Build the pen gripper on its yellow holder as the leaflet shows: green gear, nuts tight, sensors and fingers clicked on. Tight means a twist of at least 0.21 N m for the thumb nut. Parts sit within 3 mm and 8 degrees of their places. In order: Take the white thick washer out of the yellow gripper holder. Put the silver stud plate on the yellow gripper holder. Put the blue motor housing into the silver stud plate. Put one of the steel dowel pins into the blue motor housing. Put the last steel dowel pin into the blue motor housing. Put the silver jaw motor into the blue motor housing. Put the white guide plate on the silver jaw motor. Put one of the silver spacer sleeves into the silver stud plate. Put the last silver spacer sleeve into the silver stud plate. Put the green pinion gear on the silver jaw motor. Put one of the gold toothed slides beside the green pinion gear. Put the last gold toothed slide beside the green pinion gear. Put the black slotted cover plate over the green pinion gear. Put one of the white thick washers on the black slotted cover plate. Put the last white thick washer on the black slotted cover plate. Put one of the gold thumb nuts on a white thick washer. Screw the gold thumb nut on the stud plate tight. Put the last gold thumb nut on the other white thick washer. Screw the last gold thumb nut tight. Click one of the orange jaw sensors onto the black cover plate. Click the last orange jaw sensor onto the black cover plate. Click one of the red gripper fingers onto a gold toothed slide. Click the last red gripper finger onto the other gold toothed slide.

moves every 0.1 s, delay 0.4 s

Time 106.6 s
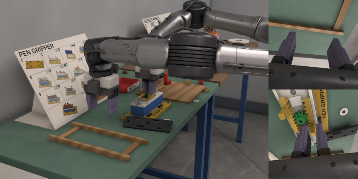C519 R515606553500600500587500451014e565541615 L477598491501600501585500447062e531542431

R525499547 L538523537509540502500e498516503
R526499547 L538523537509540503500
R525499547 L536522536509539504500
R525498547 L533520532509535505500
R525498547e542503529 L528517526508530504500
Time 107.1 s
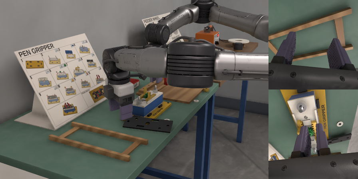C519 R524599569500600500587500451014e575537628 L491607506503599511544509410062e530547430

R525499546e543503526 L521512520506522503500
R524499546e544506524 L514508514504515502500
R524498547e544508521 L508505508502509502500
R524498547
R524499546
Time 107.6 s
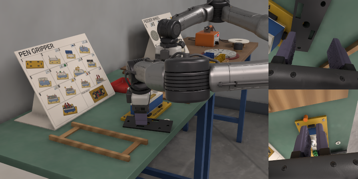C519 R537598594500600500587500451014e596540646 L509618522507597523482524405062e529556434

R524499544
R520499537
R515499528
R509499517
R503500507
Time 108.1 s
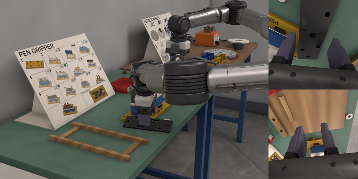C519 R552598620500600500587500451030e624545657 L512619525507597525471526408062e529558436

hold
hold
hold
L501505502
L501510504
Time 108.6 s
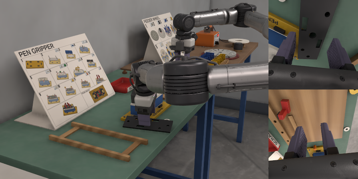C519 R556597628500600500587500451030e632548659 L512619525507597525471526408062e529558436

L501514505
L501514505
L501511504
L501507502500500499487
hold
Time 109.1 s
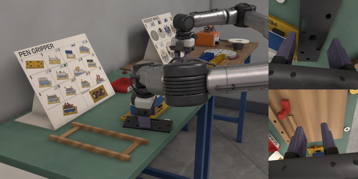C519 R556597628500600500587500451030e632548659 L512623526507597525471526408062e529561437

hold
hold
L500499500
L500491500
L500482500e500487497
